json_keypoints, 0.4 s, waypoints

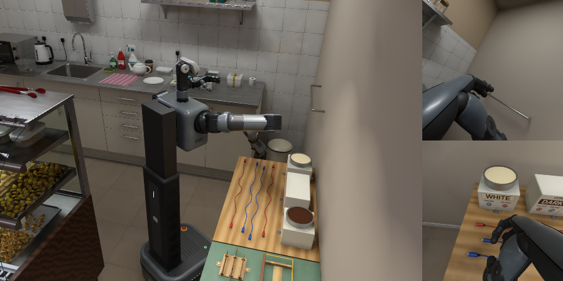R 500 -206 133, 30 46 -84, 29 -88 -38, 12, tips 17 26 107, 26 66 109, 6 44 75, -13 40 67. L 549 271 444, 30 -93 -23, -89 -19 -43, 96, tips 17 13 122, 29 -106 123, 6 -107 125, -18 -107 121. Base. Camera -1001 -1312 1254, 61 62 -49, 73 -68 3
{"right": {"points": [464.7, -260.6, 233.1, 495.6, -191.5, 138.6, 504.9, -219.7, 126.5], "thumb": [17.4, 26.5, 107.1], "index": [25.7, 66.4, 109.0], "middle": [5.6, 43.9, 74.7], "ring": [-13.1, 40.1, 66.5]}, "left": {"points": [512.5, 381.7, 470.6, 497.4, 259.8, 418.9, 600.2, 281.4, 468.2], "thumb": [16.8, 12.6, 122.0], "index": [29.1, -106.0, 123.5], "middle": [5.6, -106.9, 124.6], "ring": [-18.0, -107.0, 121.0]}, "base": [0.0, 0.0, 0.000]}

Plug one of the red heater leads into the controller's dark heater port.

{"right": {"points": [452.6, -290.2, 215.8, 481.4, -227.7, 116.1, 488.5, -257.1, 104.9], "thumb": [17.4, 26.4, 107.1], "index": [25.7, 66.5, 109.1], "middle": [5.6, 43.9, 74.6], "ring": [-13.0, 40.2, 66.4]}, "left": {"points": [512.2, 381.6, 469.8, 497.1, 259.6, 418.2, 599.8, 281.2, 467.5]}}
